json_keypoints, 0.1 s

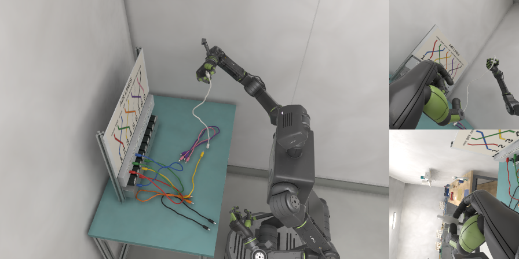R 433 -268 596, -46 83 33, 74 56 -37, 3, tips 17 33 107, 19 56 108, 7 45 62, -11 43 55, -22 42 51. L 210 180 249, 8 -99 9, -87 -11 -49, 17, tips 17 -25 106, 17 -69 108, 6 -44 75, -10 -40 66, -21 -39 59. Base. Camera 249 991 1746, 13 -63 -77, -98 -18 -2
{"right": {"points": [488.1, -367.3, 556.9, 424.6, -274.5, 600.4, 441.4, -261.8, 592.0], "thumb": [17.5, 32.9, 106.7], "index": [18.6, 56.1, 107.9], "middle": [6.6, 45.2, 62.0], "ring": [-10.5, 43.0, 55.5], "little": [-22.2, 41.8, 50.6]}, "left": {"points": [200.1, 299.1, 238.9, 193.6, 177.9, 240.4, 225.5, 182.0, 258.3], "thumb": [16.7, -24.5, 106.0], "index": [17.0, -69.0, 107.8], "middle": [6.4, -43.8, 74.5], "ring": [-9.8, -40.1, 65.8], "little": [-21.4, -39.1, 59.3]}, "base": [0.0, 0.0, 0.000]}

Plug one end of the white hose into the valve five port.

{"right": {"points": [488.9, -363.5, 549.1, 424.9, -270.0, 589.8, 439.5, -258.8, 582.1], "thumb": [17.5, 39.4, 101.8], "index": [21.8, 42.2, 98.2], "middle": [6.6, 45.8, 62.0], "ring": [-10.6, 42.9, 55.6], "little": [-21.7, 41.7, 50.9]}, "left": {"points": [200.0, 298.9, 239.1, 193.4, 177.6, 240.5, 225.4, 181.8, 258.5], "thumb": [16.6, -24.4, 106.1], "index": [16.6, -69.0, 107.8], "middle": [6.4, -43.9, 74.8], "little": [-20.9, -39.0, 58.7]}}
